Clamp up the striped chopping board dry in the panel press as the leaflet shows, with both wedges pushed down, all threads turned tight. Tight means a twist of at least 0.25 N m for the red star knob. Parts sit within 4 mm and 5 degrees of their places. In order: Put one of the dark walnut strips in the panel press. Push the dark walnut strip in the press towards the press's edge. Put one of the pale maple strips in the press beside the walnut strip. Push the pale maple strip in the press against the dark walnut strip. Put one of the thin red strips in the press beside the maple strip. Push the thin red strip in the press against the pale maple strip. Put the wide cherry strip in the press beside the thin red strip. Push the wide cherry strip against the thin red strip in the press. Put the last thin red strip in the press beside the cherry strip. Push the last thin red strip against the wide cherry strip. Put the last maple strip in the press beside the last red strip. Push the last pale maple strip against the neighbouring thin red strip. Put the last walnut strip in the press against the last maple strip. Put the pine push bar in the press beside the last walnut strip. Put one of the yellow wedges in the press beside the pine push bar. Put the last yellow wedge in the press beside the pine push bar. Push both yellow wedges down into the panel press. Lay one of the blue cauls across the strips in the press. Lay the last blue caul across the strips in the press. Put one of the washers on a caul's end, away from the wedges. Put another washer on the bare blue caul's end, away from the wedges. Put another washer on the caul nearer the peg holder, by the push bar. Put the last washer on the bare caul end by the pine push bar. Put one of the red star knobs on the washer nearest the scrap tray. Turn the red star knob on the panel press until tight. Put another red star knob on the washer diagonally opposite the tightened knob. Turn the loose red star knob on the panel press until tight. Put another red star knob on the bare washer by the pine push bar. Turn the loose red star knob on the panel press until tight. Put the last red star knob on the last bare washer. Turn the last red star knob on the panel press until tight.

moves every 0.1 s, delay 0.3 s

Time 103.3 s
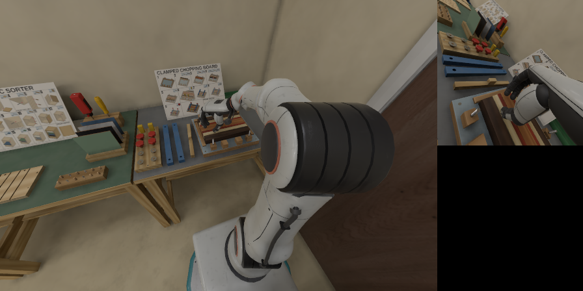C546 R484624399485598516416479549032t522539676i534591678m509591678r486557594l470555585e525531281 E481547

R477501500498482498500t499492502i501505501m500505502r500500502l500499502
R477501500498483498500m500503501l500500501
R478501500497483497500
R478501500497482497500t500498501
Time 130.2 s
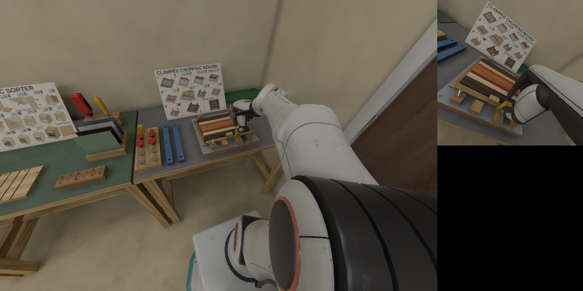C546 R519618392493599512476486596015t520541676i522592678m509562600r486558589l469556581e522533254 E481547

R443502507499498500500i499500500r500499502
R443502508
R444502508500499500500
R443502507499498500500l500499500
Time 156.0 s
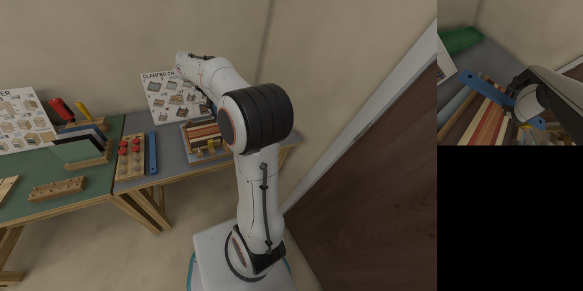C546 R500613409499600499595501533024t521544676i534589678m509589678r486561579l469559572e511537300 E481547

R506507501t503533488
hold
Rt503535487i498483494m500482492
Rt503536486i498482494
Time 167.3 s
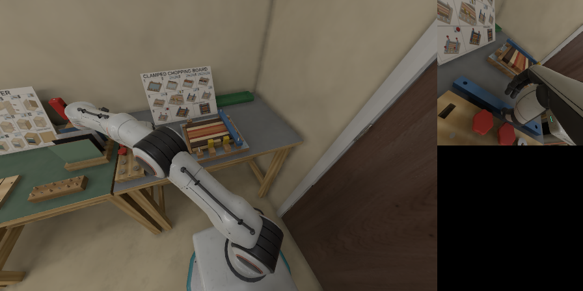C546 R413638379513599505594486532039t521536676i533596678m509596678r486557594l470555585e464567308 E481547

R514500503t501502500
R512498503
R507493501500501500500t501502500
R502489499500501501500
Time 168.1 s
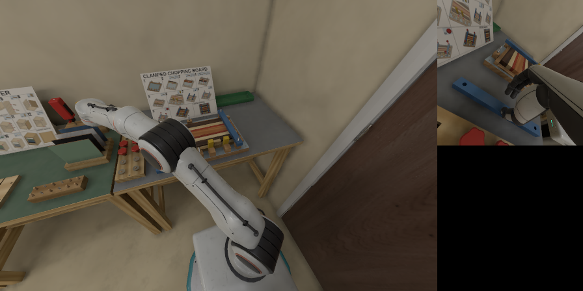C546 R420636381512599504594487532037t522538676i533596678m509596678r486557594l470555585e469561308 E481547

hold
hold
hold
hold
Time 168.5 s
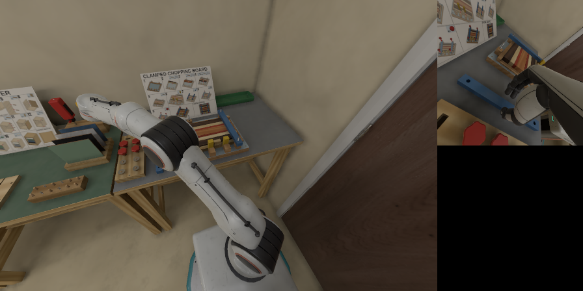C546 R417636380502600500595498532038t522537676i533596678m509596678r486557594l470555585e471559308 E481547

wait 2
R502506500
R503513500500501501500
R503515500
R502510499t500502500i500498500m500497500
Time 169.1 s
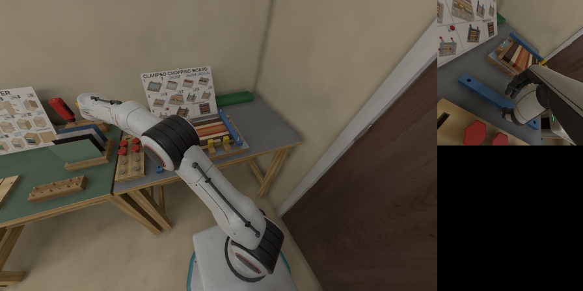C546 R417636380500600500595499532038t522537676i533596678m509596678r486557594l470555585e472558308 E481547

R501506499t500508500i500492500m500491500
R501503499t500503500i500499500m500498500
Rt501515496i499493498m499493497r500501497l501501498
Rt500499500i500496500m500499500r499500500l501500500
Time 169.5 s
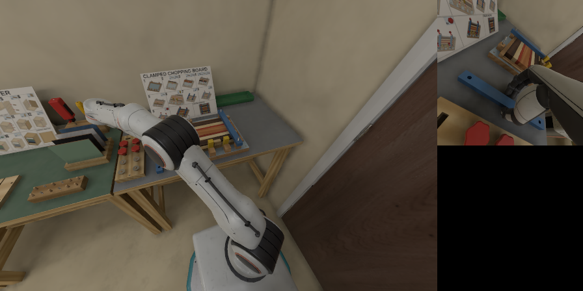C546 R417642380500600500595500531036t522538676i533595678m509595678r486557594l470555585e472559308 E481547

Ri500500501m500501500r500500501
Rt501512497i500495499m500494498r500500499l500500499
R501498499t503530491i498489496m499487495r500500496l500500496
R502489500t504539485i498483493m499482492l501500496
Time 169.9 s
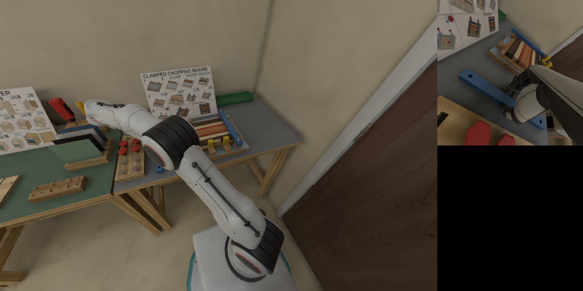C546 R417643380500600500595500531028t522542676i533590678m509591678r486557593l470556584e471559308 E481547

R506479501r500500496l501501496
R519473505t503537485i498480493m499481492r500500496l501501496
R533474509t503536486r500501496
R542475512r500501496l500501497
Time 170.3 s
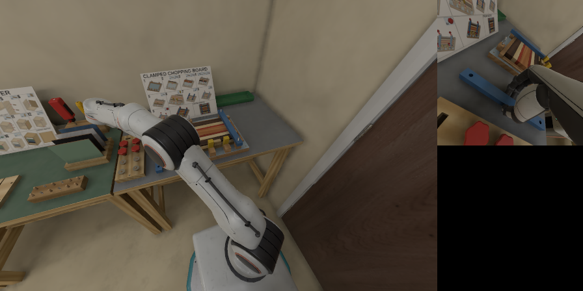C546 R417640381500600500595500531024t522545676i533590677m509590677r486557590l470556581e472559308 E481547

R544476513r500501496l500501497
R545476513500499499500
R545477512r499501497l500501497
R546477512
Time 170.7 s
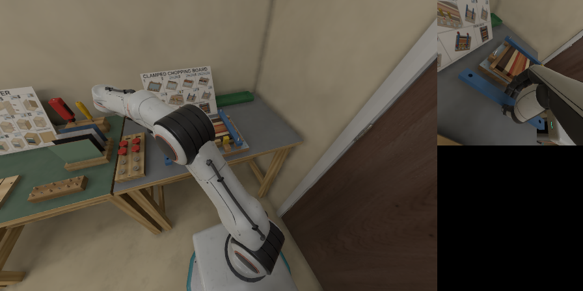C546 R431630385499600500595501531024t522545676i534590677m509590677r486557585l470557576e481551306 E481547

R545477513r499502498l500501498
R543478512501500499500
R538481510
R527492507r500502499
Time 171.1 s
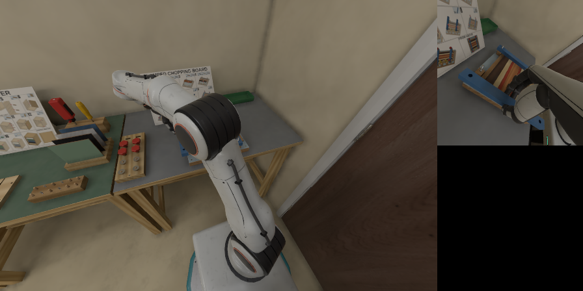C546 R450620391499600500595501532024t522545676i534590677m509590677r486558581l469559573e492543303 E481547

R514502504
R505505501
hold
hold
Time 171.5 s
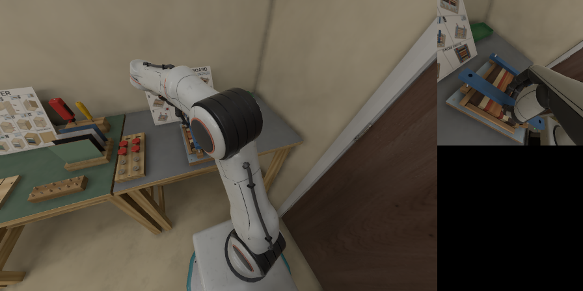C546 R463615395499600500595501533024t522545676i534590677m509590677r486560580l469559572e500539300 E481547

hold
hold
hold
hold
R500500499
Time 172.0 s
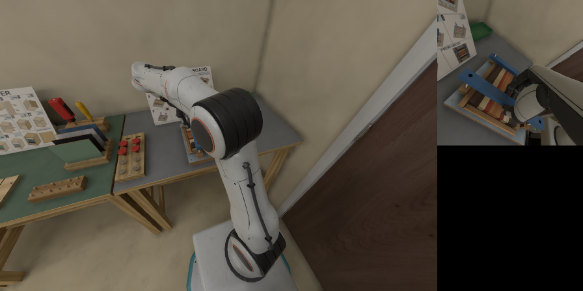C546 R464616395500600501595500532024t522545676i534590677m509590677r486561580l469559572e501539301 E481547

R500502499499500500500
R499504499498499499500
R500504500498499499500
R500504500499500500500
R501504499
R502505499
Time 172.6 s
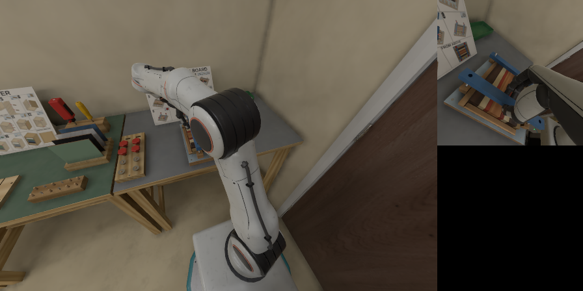C546 R463618395501600499594500533024t522545676i534590677m509590677r486561580l469559572e500540301 E481547

R502505499
R501504499
R501504499
R501504499
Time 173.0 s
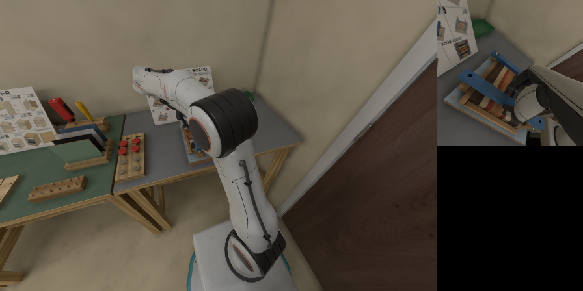C546 R463620395501600498594500533024t522545676i534590677m509590677r486561580l469559572e499540302 E481547

R501504499
R501504499
R501505499
R501505499
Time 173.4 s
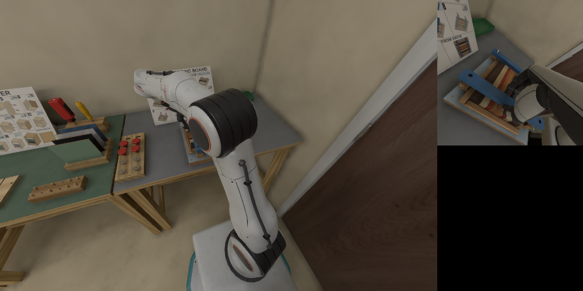C546 R463623395501600498594500533024t522545676i534590677m509590677r486561580l469559572e499541302 E481547

R501504500
R501504500
R501504499
R501504499
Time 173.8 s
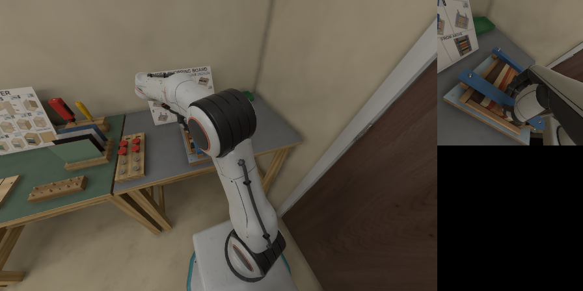C546 R463625395501600498594500533024t522545676i534590677m509590677r486561580l469559572e499541303 E481547

R501503499
hold
R501499499
hold
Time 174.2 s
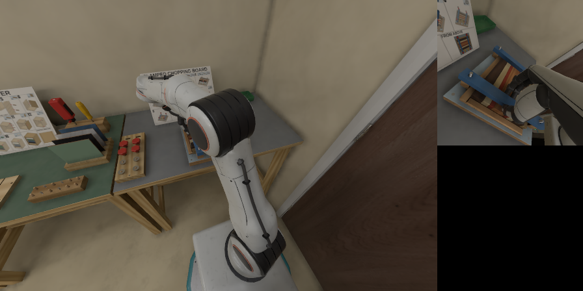C546 R463628395501600498594500533024t522545676i534590677m509590677r486561580l469559572e498541303 E481547

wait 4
Rt503532489i497483495m499484494
Rt501514496i498493498m500493498
Rt500499500i500501500m500501500
Rt500499500
Rt500499500i501502500m500502500
Rt500499500i500502500m500502500
Rt500496500i500504500m500504500
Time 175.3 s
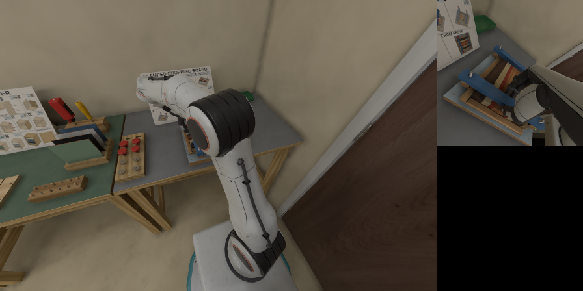C546 R463628395501600498594500533027t522543676i534591678m509591678r486561580l469559572e498541303 E481547

hold
Rt500496500i500501500m500502500r500499502l500499502
Rr500498506
R502498500t500498500i499500500r500498505l501497507
R501489499r500498509l501499505
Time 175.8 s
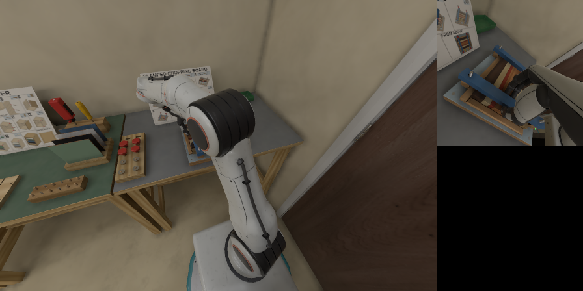C546 R463628395501600498594500533035t522539676i534596678m509596678r486561580l469559572e498541303 E481547

R500478499t500501500i500499500m500499500r500498509l501498509
R495476496500494500500i500500501
R488484492500487500500t501513497i499495499m500494498r500500501l501500503
R483492489500482500500t500502500i500497500m500497500r500500501l501500501
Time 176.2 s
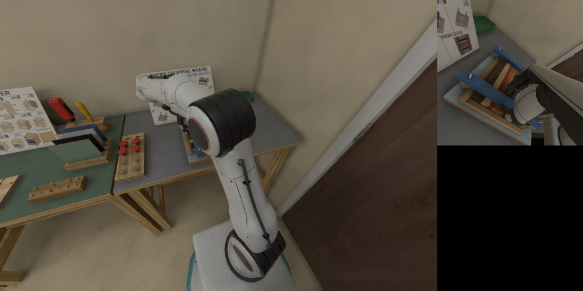C546 R463625395501600498594500533037t522537676i533595678m509596678r486558588l469556579e499541303 E481547

R482497489500481500500t500508499i500494499m500496499r500500499l501500500
R482500489500481501500t499494502i501501501m500502502r500500501l500500501
R481501489500481501500t500501500i500498500m500498500
R482500489501481501500t499496501i500502500m500501501r500500501
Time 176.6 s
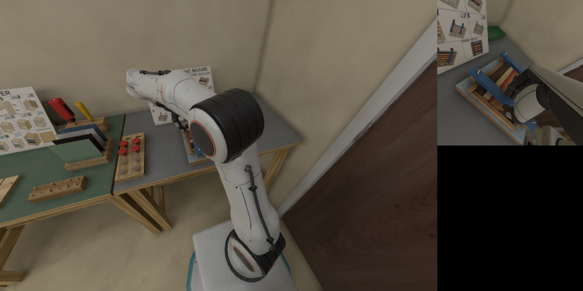C546 R458619392501600498586500551027t522544675i533592678m509591677r486557593l470556584e500539298 E481547

R482500488501481501500i500501500
R482500488500481501500
R482500489500481501500
R481501489500481501500
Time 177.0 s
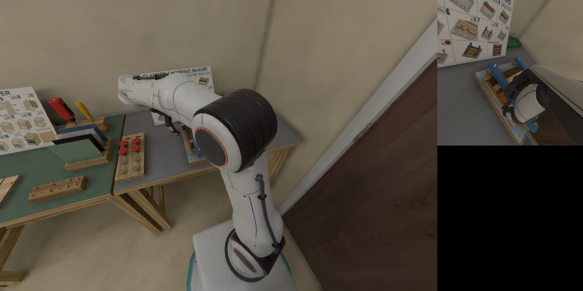C546 R449620387502600498568500574028t521542676i534591678m509591678r486557594l470556584e503536292 E481547

R481500489500481502500
R482501489500481502500
R483500489501481501500
R482500489501481501500
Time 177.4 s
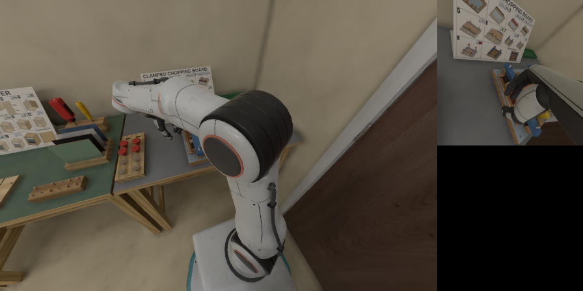C546 R441621383502600498544500590030t521541676i534592678m509592678r486557594l470556584e507534287 E481547

R482500489500481501500
R482500489500481501500
R482500489500481502500
R482500490500481502500
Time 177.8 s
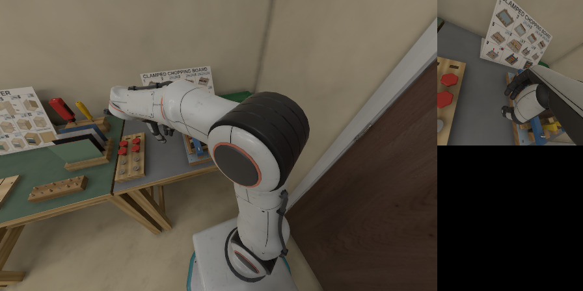C546 R432621378502600499516500599030t521541676i534592678m509592678r486557594l470556584e510533284 E481547

R482501490500482501500
R482501489500481501500
R482500489500481502500
R482500490500481502500
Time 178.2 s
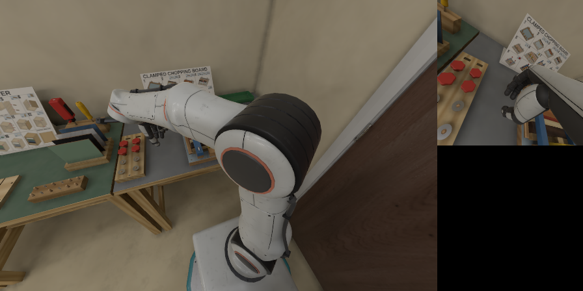C546 R424622374502600500488501599030t521541676i534592678m509592678r486557594l470556584e512532281 E481547

R482500490500481501500
R483500490499481501500
R482500490499481502500
R482501490500481502500
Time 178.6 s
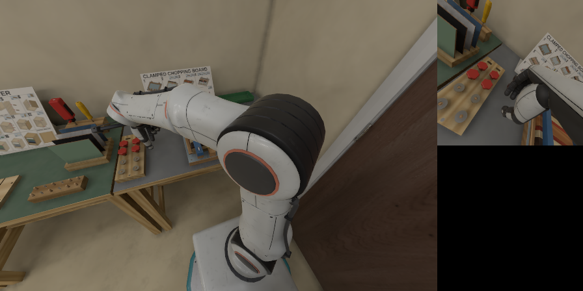C546 R417623370502600500463500593030t521541676i534592678m509592678r486557594l470556584e513532281 E481547

R482501490500481502500
R482500490499481501500
R482500490499482501500
R482501490499482502500
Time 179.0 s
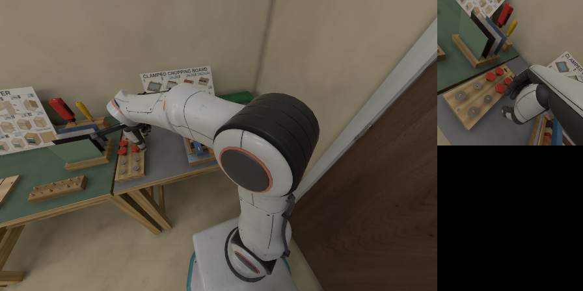C546 R408624365502600501438500578030t521541676i534592678m509592678r486557594l470556584e512532282 E481547

R482501490499481502500
R482501490499481501500
R482500490499481501500
R482501490499481502500
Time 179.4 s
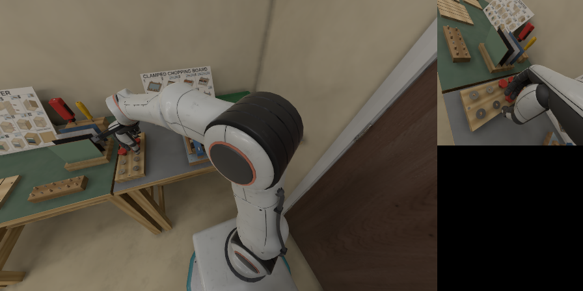C546 R399624360501600501416501555030t521541676i534592678m509592678r486557594l470556584e509533284 E481547

R483501490499481502500
R484503491499483501500
R486506492499485501500
R491512495499491501500
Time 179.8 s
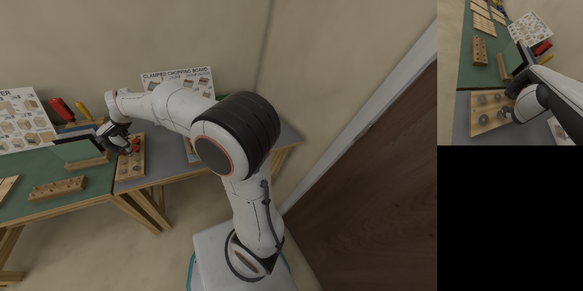C546 R391625355501600501404500528030t521541676i534592678m509592678r486557594l470556584e504535288 E481547

R497516498
R501512499
R502504500499500501500
hold
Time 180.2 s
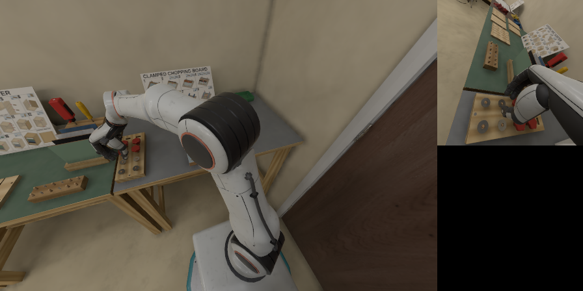C546 R385628353501600501401500511030t521541676i534592678m509592678r486557594l470556584e498538293 E481547

hold
R501499499
hold
hold
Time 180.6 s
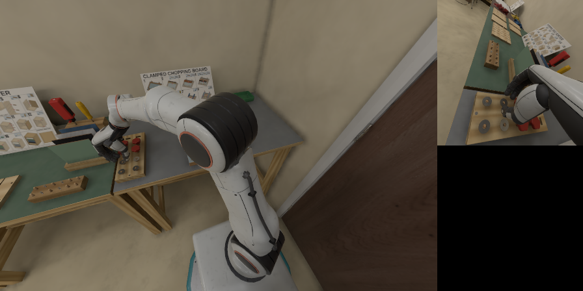C546 R385631353500600500401500511030t521541676i534592678m509592678r486557594l470556584e497538294 E481547

R501506499501500501500
R501512498501500502500
R501514498
R501510499
R501505500
hold
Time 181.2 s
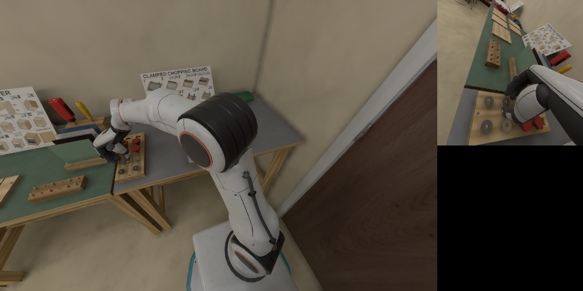C546 R385635352498600500401498510030t521541676i534592678m509592678r486557594l470556584e497538294 E481547

hold
Rt500505500i500495500m500494500
R501500499t500510500i500489500m500490500
Rt500503499i500499499m500498499r500500499
R501500500t501507498i499498499m500498498r500501497l501500497
R501500500t501510497i499498499m500498498r500500496l501501496
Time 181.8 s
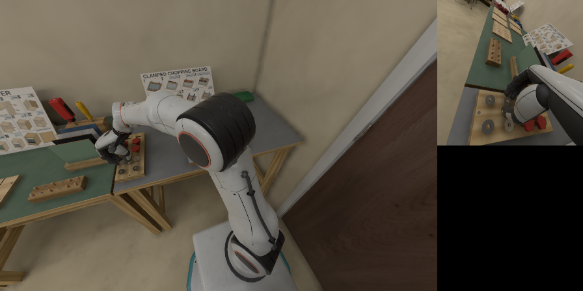C546 R385637352498600500401498511029t521541676i534591678m509591678r486557594l470556584e497539294 E481547

Rt501509498i499496499r500500496
Ri499495499m500496499r500500496l501501496
Rr500500496
R501497499r500501496l500501497
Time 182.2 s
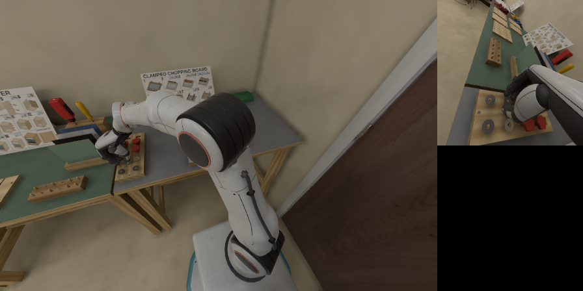C546 R385637352498600500401498511020t522547676i533588678m509587677r486557591l470556582e497539294 E481547

R501488499r500501496l500501497
R503477501
R512469508r499501496l500501497
R523469516
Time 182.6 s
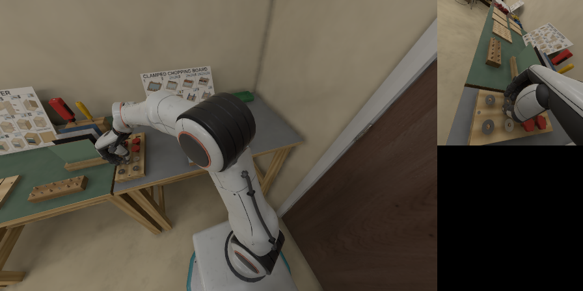C546 R385637352498600500401498511019t522547676i533587678m509586677r486557586l470557578e497538294 E481547

R534479525r499501497l500501497
R541490531500501500500
R543496533r500502498
R544496533500501499500
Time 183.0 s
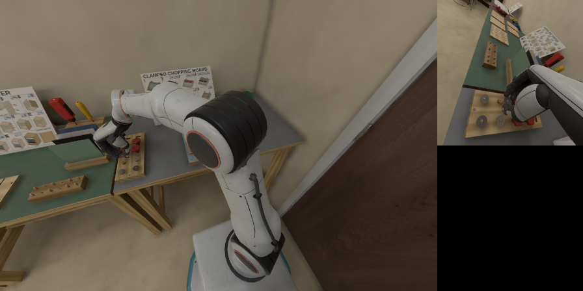C546 R390626356498600501401498511019t522547676i533587678m509586677r486559582l469559574e501537292 E481547

R544496533
R544495533499501498500
R544495533
R544496533500501499500
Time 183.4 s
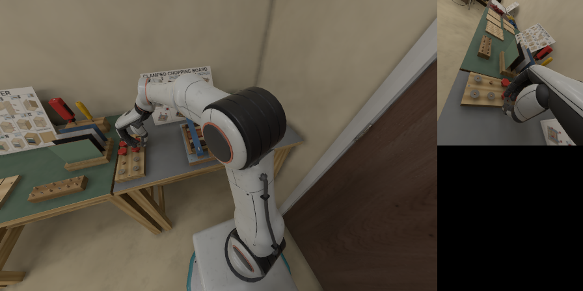C546 R407623369497600501401497512019t522547676i533587678m509586677r486560580l469559572e507535293 E481547

R544496533
R545496533500501499500
R543496532500502498500
R543496533
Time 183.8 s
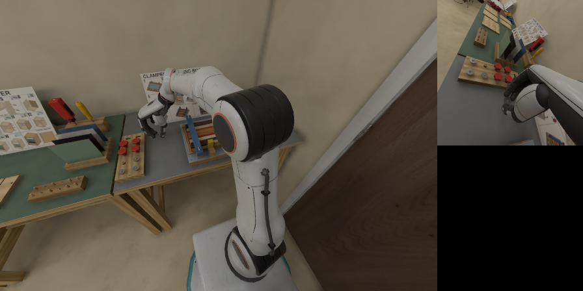C546 R422621382498600500401498513019t522547676i533587678m509586677r486560580l469559572e510536297 E481547

R543496532t499507499r500501499
R544496532500501499500
R544496532
R543496532500501499500
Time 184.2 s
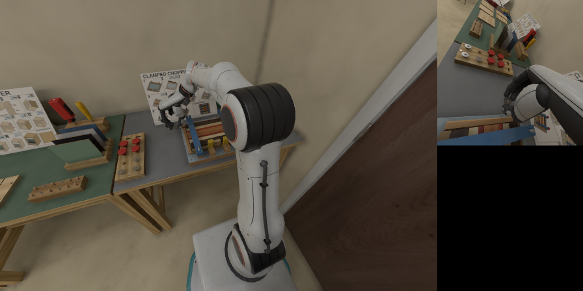C546 R441620396498600501401498515019t522547676i533587678m509586677r486560580l469559572e513537303 E481547

R542496532
R542495532500501499500
R543496532
R543496531500501499500
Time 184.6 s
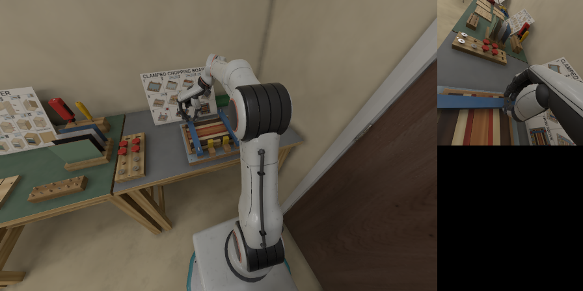C546 R459618411498600501401498516019t520547677i533587678m509586677r486561579l469559572e517541312 E481547

R543496531
R542496531500501499500t501508497
R540496531500502499500
R535497527
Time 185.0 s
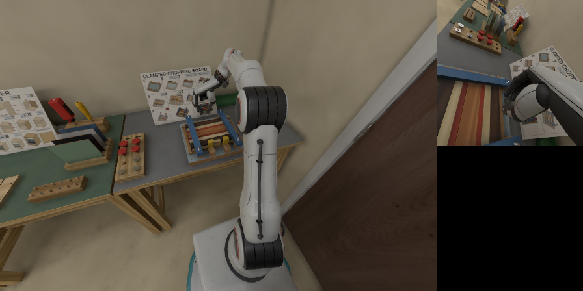C546 R477616425498600500401498517019t520547677i533587678m509586677r486561579l469559572e521548323 E481547

R524503517
R512509508
R503507503
hold
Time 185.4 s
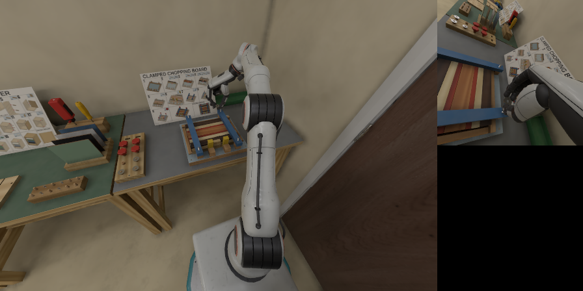C546 R496614440499600500402499519019t520547676i533587678m509586677r486561579l469559572e527559336 E481547

hold
hold
hold
hold
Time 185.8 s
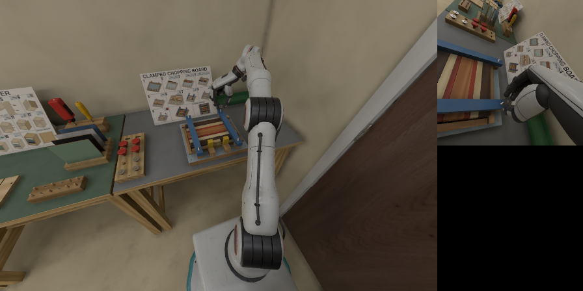C546 R500617443499600500402499519019t520547676i533587678m509586677r486561579l469559572e528562339 E481547

R499499498
hold
R499499498
hold
hold
